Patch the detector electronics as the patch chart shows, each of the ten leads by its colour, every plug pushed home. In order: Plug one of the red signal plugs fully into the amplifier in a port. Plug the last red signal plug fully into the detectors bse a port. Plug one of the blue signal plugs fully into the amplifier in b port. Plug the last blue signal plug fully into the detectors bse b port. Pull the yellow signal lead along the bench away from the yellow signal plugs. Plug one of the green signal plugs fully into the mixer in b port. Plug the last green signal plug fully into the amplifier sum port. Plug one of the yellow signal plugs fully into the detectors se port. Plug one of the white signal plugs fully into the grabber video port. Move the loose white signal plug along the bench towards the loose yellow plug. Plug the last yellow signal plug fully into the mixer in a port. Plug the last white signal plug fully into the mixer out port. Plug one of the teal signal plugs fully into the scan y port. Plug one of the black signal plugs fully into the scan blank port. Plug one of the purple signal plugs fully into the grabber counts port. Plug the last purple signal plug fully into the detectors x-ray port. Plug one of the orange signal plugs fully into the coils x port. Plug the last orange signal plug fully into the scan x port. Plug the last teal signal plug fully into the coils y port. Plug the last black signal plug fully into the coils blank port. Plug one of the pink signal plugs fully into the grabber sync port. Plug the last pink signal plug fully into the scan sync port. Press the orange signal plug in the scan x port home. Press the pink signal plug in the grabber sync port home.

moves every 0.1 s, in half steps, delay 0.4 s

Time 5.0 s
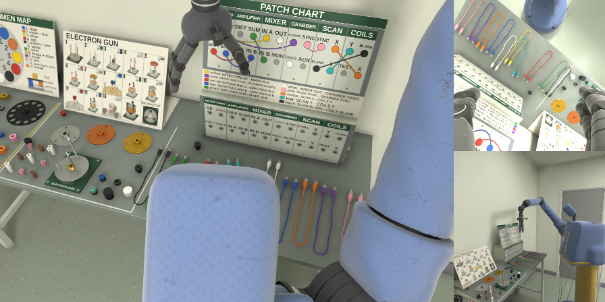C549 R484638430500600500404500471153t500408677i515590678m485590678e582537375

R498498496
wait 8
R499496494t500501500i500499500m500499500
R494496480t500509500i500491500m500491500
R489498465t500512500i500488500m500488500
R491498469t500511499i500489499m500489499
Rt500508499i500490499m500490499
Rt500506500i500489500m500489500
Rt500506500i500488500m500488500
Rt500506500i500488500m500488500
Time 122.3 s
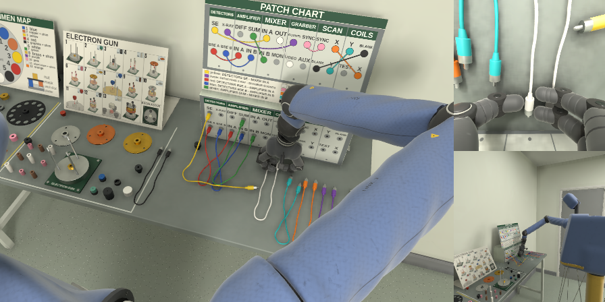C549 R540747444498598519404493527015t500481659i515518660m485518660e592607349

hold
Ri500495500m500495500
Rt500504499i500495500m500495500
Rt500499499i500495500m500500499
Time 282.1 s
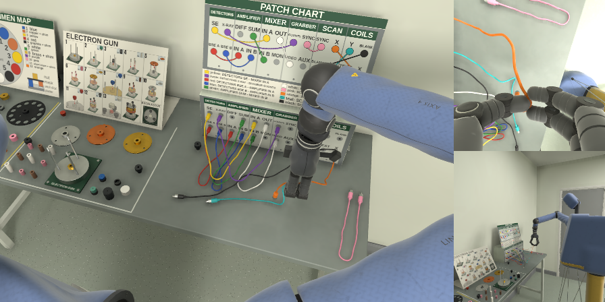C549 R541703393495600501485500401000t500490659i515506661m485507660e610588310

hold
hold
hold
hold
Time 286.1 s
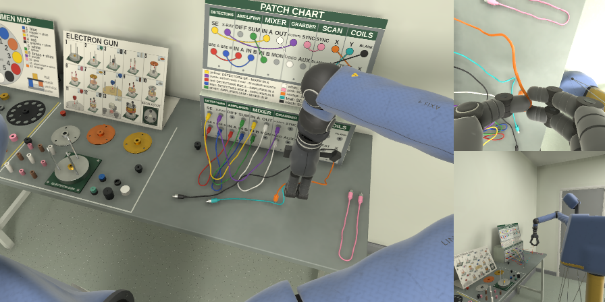C549 R541703393495600501485500401000t500490659i515506661m485507660e610588310

R485526493500466500500
R488530493500466500500
R492530495501468498500
R496530495501474498500e500510507
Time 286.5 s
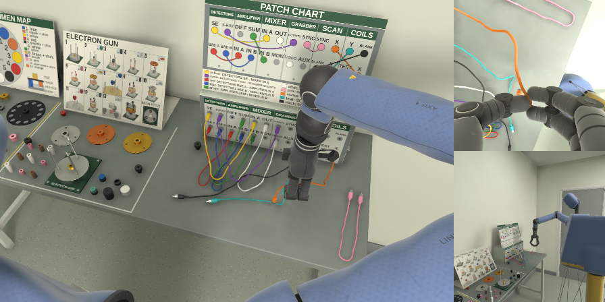C549 R540706392494600500499500400000t500490659i515506661m485507660e610590312

R500530496500480500500
R506528494
R510528492
R510526492
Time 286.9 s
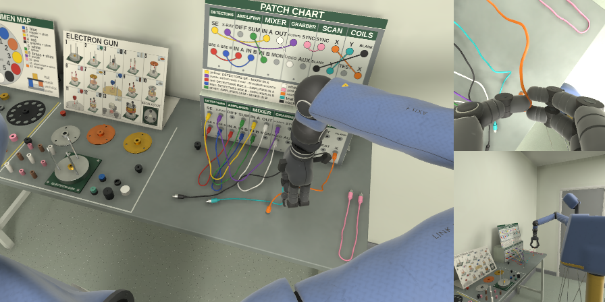C549 R538713391495600499521500402000t500490659i515506661m485507660e609592315

R511526493
R514526492
R514526492
R511520493
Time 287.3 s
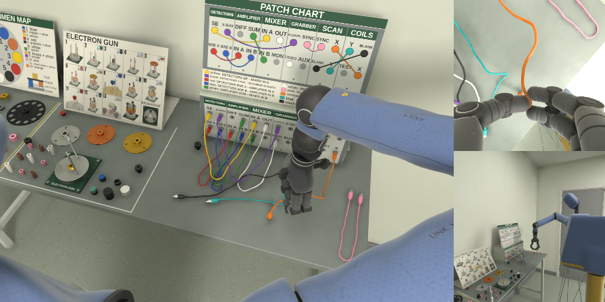C549 R540720390495600498526500403000t500490659i515506661m485507660e610595314

R510516492
R506508494
Re503502495
R497498501500498500500
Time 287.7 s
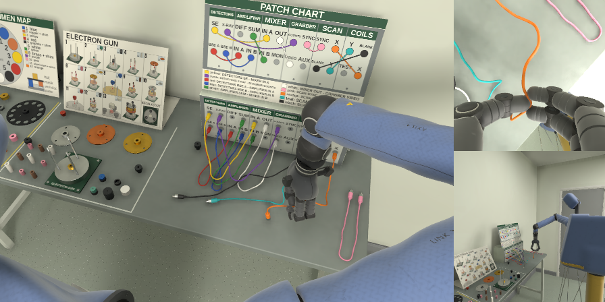C549 R543725389495600499526500403000t500490659i515506661m485507660e611598313

hold
R497498498
hold
hold
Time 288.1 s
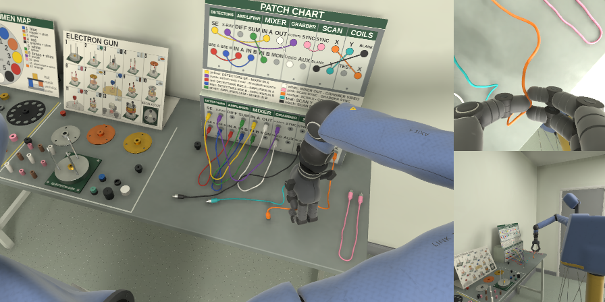C549 R545727388495600499526500403000t500490659i515506661m485507660e612599312

hold
R507502497
R517508492
R526514488
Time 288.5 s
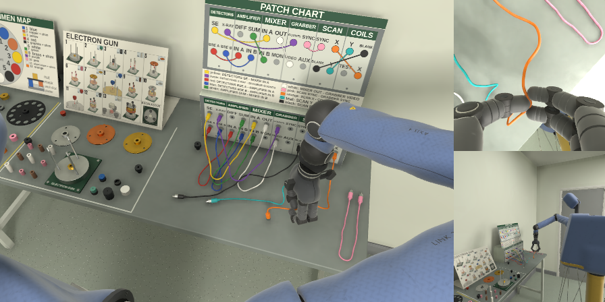C549 R545727388495600498526500404000t500490659i515506661m485507660e612599312

R531516488
R531520488
R525524490e508512479
R520528491e506514487
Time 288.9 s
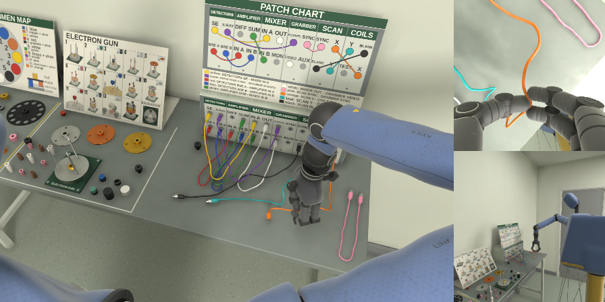C549 R547728388495600498526500404000t500490659i515506661m485506660e612600310

R517530492e506518490
R513528494e506524490
R508526495e506528490
R502514497
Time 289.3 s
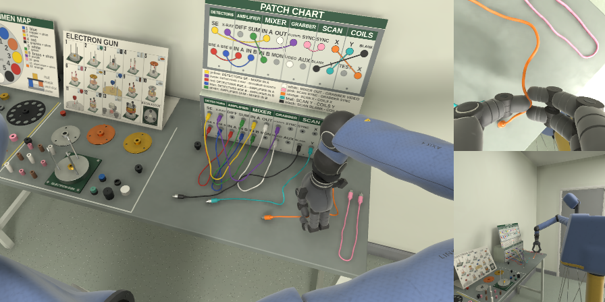C549 R554735385494600498526500404000t500490659i515506661m485507660e614603306

hold
hold
hold
hold
